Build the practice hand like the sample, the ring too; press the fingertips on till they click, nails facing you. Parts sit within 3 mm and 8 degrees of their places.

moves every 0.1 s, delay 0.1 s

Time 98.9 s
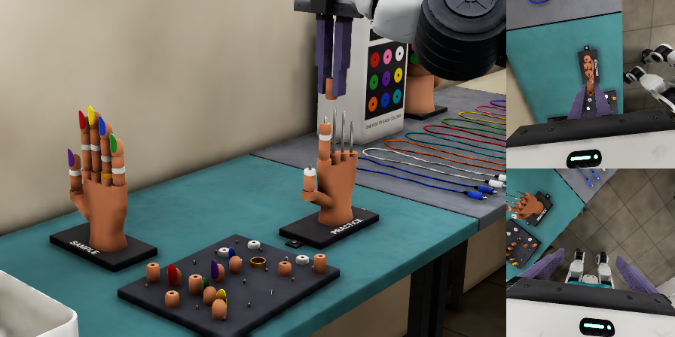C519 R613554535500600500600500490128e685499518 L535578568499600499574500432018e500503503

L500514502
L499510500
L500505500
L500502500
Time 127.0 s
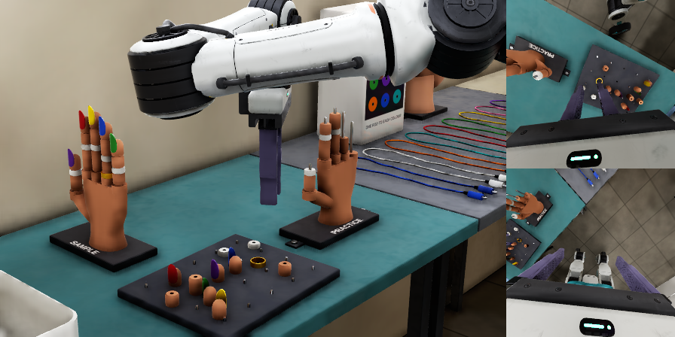C519 R613554535500600500600500490128e685499518 L508612530501600500481501402034e480547462

L490527488500507500500e504512484
L495519495500502500500
L499509499
L500503500
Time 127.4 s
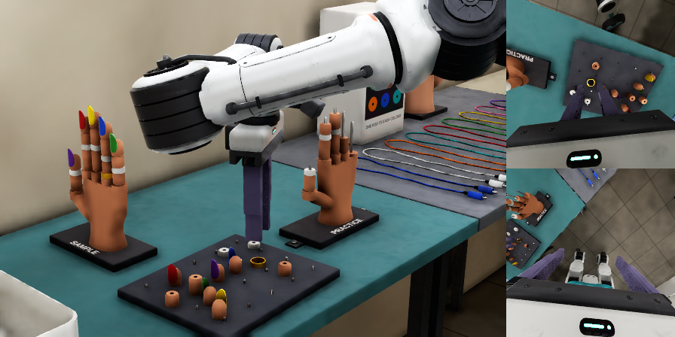C519 R613554535500600500599500490128e685499518 L504622526500600500472500404034e482554454

L500500500
hold
L500501500
L500506500
L500512500
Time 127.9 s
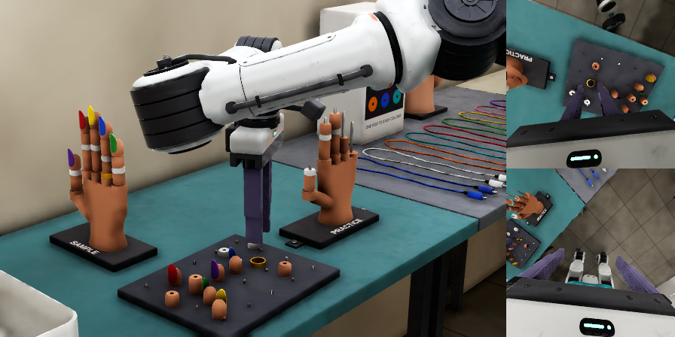C519 R613554535500600500600500490128e685499518 L504623526500600500472500404034e482554454

L500518500
L500522500
L500520500
L500515500
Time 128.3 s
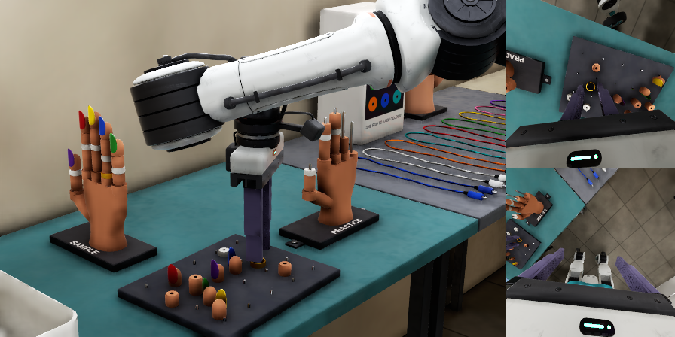C519 R613554535500600500600500490128e685499518 L504631526500600500472500404034e482554455

L500508500
hold
hold
L501500500500500500466
hold
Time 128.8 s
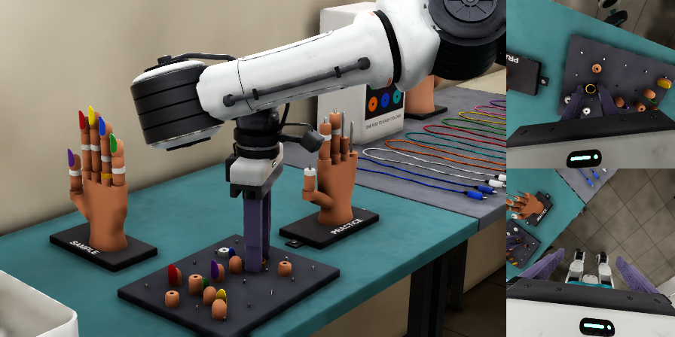C519 R613554535500600500600500490128e685499518 L504634526500600500472500404034e482554455

hold
hold
hold
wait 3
L500493500
